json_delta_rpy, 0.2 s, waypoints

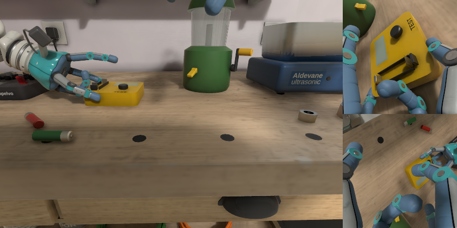R 414 -20 1051, 6 54 -84, 93 27 24, 121, tips 0 -68 123, 30 0 123, 0 66 123, 17 0 79. L 546 160 904, 14 -86 -49, -99 -16 0, 97, tips 0 53 125, 72 0 123, 0 -57 124, 17 0 79. Head 0 23. Camera 170 0 1002, 92 0 -39, 0 -100 0

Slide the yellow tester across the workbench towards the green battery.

{"right": {"position": {"x": 15.1, "y": -5.4, "z": -12.0}, "rotation": {"roll": 4.3, "pitch": 4.3, "yaw": -6.3}, "grip": 0.95, "index": {"index_x": 0.1, "index_y": 0.0, "index_z": -0.1}, "middle": {"middle_x": 0.0, "middle_y": -0.4, "middle_z": 0.1}, "ring": {"ring_x": -0.1, "ring_y": 0.0, "ring_z": 0.0}}, "left": {"position": {"x": -14.6, "y": -0.1, "z": -0.5}, "rotation": {"roll": 0.0, "pitch": 0.1, "yaw": -3.5}, "grip": 0.65, "thumb": {"thumb_x": 0.0, "thumb_y": -11.4, "thumb_z": 0.4}, "index": {"index_x": 0.5, "index_y": 0.0, "index_z": 0.1}, "middle": {"middle_x": 0.0, "middle_y": 18.3, "middle_z": 0.5}, "ring": {"ring_x": -0.1, "ring_y": 0.0, "ring_z": 0.2}}, "head": {"pan": 0.1, "tilt": 0.0}}
